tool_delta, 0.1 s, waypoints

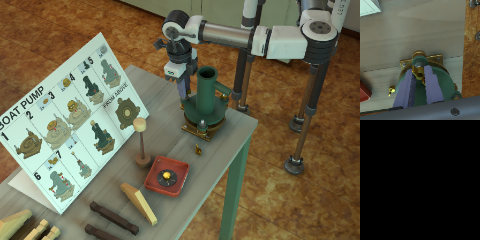R 17 917 962, 11 99 -7, 49 1 87, 16. Camera 1787, 0 74 68, 100 0 0

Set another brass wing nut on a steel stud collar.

R501500508500500501484
